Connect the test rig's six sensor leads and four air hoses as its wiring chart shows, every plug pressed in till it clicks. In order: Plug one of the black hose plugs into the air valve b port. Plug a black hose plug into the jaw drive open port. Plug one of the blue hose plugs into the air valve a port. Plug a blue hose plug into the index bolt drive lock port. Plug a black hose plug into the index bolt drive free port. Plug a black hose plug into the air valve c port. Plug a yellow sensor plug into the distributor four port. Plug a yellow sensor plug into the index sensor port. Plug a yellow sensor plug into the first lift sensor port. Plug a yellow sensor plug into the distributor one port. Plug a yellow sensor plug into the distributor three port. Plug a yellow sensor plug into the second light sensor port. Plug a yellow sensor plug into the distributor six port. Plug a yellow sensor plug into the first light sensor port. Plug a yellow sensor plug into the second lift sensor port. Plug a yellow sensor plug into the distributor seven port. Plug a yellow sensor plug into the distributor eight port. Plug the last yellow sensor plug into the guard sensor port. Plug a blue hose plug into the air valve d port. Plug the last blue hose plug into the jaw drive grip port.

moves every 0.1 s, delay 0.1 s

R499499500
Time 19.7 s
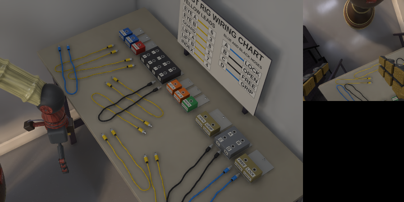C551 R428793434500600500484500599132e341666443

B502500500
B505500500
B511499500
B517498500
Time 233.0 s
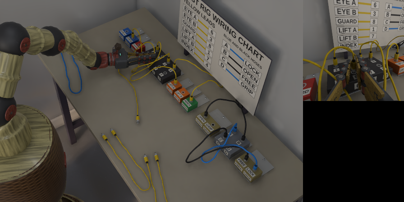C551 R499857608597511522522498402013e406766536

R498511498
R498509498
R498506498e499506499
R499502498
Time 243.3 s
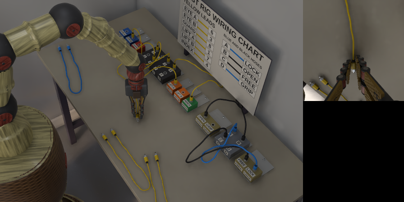C551 R484866531501599487600499505013e430714503

R499490499
hold
R499498499
hold
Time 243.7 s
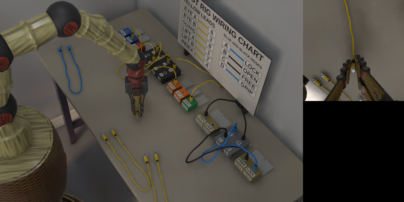C551 R484863531501599487600500505013e429712502

hold
R497491508501498499500
R494483519503497498500
R491475533507500496500
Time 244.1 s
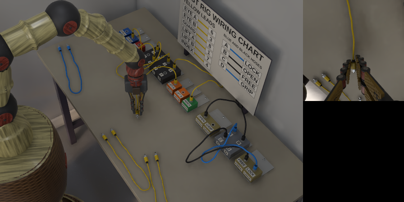C551 R483861534502599488600499507013e428711503

R489473542511503496500
R489473547514507495500
R488476550517509495500
R487478553518505492500
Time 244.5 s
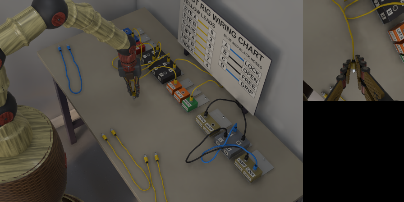C551 R479851552510599503600490500013e420705503

R486479554517499489500
R484480554517496487500
R484480554519496487500
R484482553520497488500
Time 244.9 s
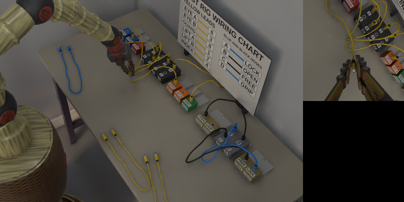C551 R474843576525593527597475496013e410701504

R486482553521497488500
R486483553522497489500
R484484554522497489500
R483484555523497490500
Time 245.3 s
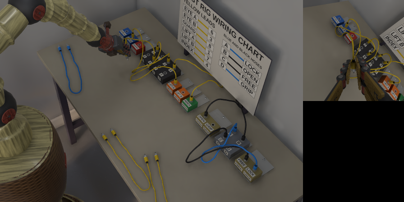C551 R469836598538576553591461490013e404702506

R484485553523498492500
R487487547523505497500
R489489542523512503500
R490490539522516506500
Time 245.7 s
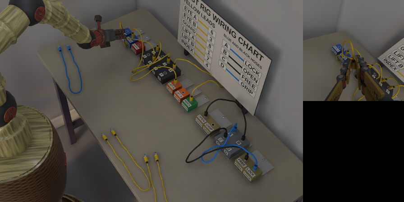C551 R463831620546553571587459474013e401710513

R490491539522518506500
R489494542521518504500
R489497545520517503500
R492504546519516501500
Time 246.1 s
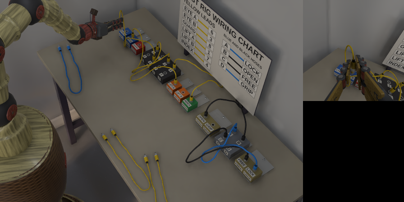C551 R460829638561534571579478443013e396720525

R495511544517516500500
R502520535514515499500
R510527525511513498500
R513532515508511498500
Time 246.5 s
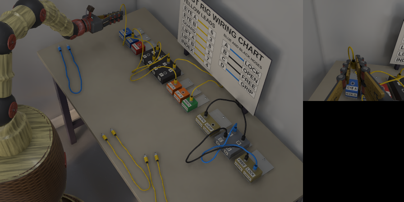C551 R460835656576519561564493423013e391739543

R513531509507509499500
R509527504504506499500
R504524501
R501518499
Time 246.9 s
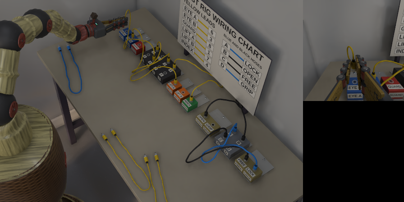C551 R465848660584513553554497416013e391760552

R500512498
R500506498
hold
hold
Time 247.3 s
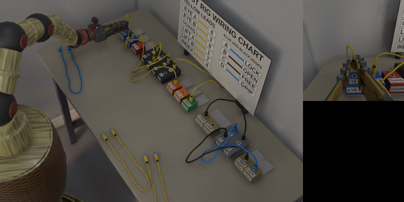C551 R465853660583513554554498416013e392766554

hold
R500502498501500500500
R501505498
R500506498
R500503498
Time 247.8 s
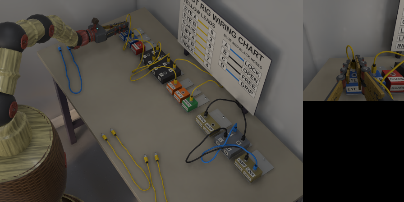C551 R465855660583513554554498416013e392767554

R499501498
R499501498
R499504499
R499505499
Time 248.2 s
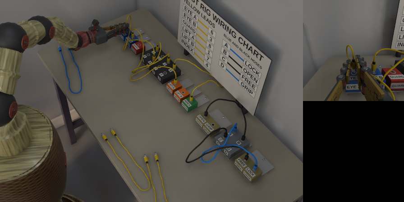C551 R465857660583513554554498416013e392769554

R499507499
R499509499
R498510498
R498511498
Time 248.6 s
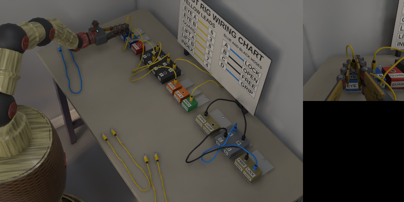C551 R465858660584512553554498416013e392771554

R498511498
hold
R499502498
R499498499
